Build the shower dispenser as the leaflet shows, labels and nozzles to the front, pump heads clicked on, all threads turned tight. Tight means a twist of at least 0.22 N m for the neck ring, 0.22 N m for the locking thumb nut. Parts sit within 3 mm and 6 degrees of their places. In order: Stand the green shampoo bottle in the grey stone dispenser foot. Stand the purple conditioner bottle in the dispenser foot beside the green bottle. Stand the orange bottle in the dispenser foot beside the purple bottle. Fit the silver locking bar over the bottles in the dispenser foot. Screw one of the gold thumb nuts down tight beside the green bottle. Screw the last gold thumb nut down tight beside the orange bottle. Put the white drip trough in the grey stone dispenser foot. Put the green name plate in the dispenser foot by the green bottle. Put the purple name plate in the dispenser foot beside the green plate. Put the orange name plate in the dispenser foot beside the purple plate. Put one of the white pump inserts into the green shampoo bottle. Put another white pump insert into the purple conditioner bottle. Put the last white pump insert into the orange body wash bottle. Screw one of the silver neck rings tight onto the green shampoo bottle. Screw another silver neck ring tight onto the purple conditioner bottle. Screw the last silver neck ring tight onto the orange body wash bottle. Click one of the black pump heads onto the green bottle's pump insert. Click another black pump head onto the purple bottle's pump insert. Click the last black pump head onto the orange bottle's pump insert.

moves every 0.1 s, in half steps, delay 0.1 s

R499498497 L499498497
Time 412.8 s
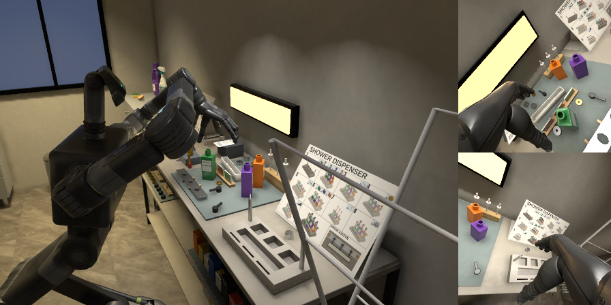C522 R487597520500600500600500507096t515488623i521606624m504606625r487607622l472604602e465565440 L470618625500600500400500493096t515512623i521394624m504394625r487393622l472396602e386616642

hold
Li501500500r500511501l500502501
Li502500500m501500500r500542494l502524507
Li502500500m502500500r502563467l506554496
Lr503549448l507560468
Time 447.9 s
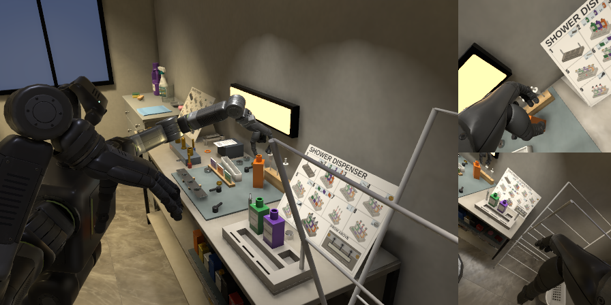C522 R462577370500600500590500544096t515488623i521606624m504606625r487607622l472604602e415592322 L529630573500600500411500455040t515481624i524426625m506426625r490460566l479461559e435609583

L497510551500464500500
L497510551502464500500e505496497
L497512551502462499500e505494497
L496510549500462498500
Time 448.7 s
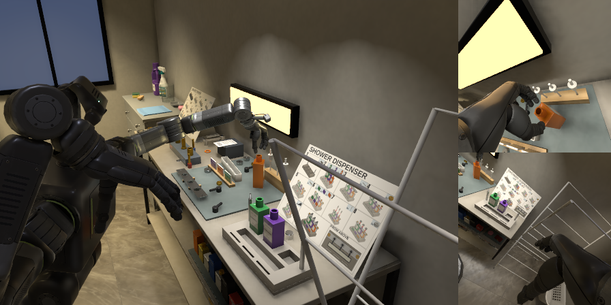C522 R462577370500600500590500544096t515488623i521606624m504606625r487607622l472604602e415592322 L528636595500600500447500415040t515481624i524426625m506426625r490460566l479461559e439609581

L498512518500486500500
hold
hold
hold
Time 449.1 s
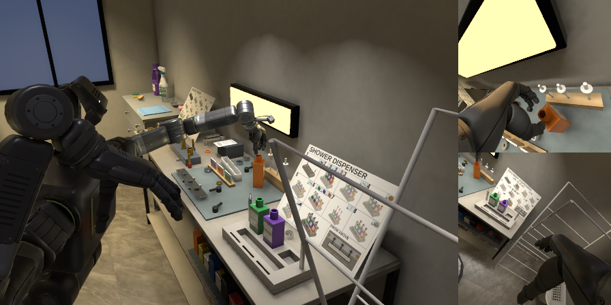C522 R462577370500600500590500544096t515488623i521606624m504606625r487607622l472604602e415592322 L528638599500600500454500411040t515481624i524426625m506426625r490460566l479461559e439609581

L498498500
L498500500
L498514500
L498528500
L498536500
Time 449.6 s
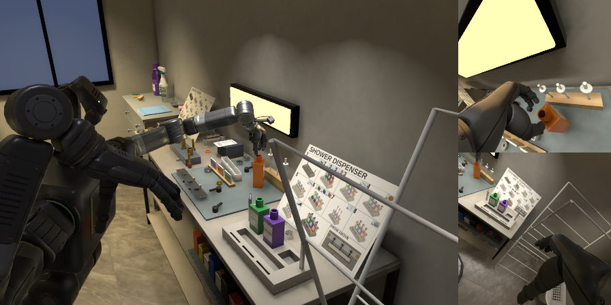C522 R462577370500600500590500544096t515488623i521606624m504606625r487607622l472604602e415592322 L528641598500600500454500411040t515481624i524426625m506426625r490460566l479461559e439610581

L498530500502498500500
L496518499
hold
hold
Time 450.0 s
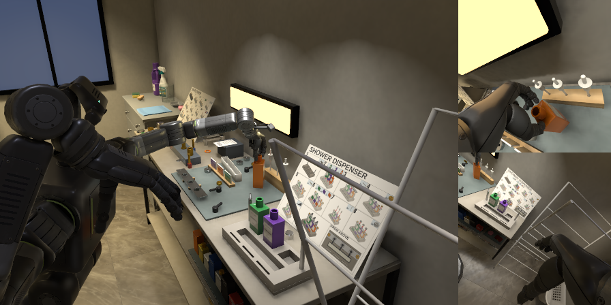C522 R462577370500600500590500544096t515488623i521606624m504606625r487607622l472604602e415592322 L528647598499600501455500411040t515481624i524426625m506426625r490460566l479461559e438612581

L498496500t500498500i500503500m500502500
Lt500492500i500508500m500507500
Lt500489500i500511500m500511500
Lt500497500i500502500m500501500
Lt501484496i499508498m500507498r500500498l500500499
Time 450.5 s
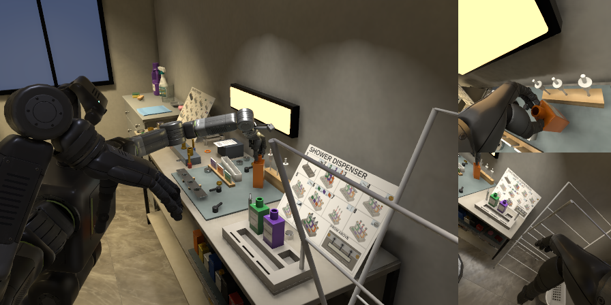C522 R462577370500600500590500544096t515488623i521606624m504606625r487607622l472604602e415592322 L528646598499600501455500411023t515472624i524435626m506434625r490460566l479461559e438612581

Lt503471489i498515495m500513495r500500497l501500497
L498496500t503476491i498514496m500512496r500500497
L498484500t503478491i498514495r500500497l501499497
L498470500t503477491i497515495m499510496r500500497
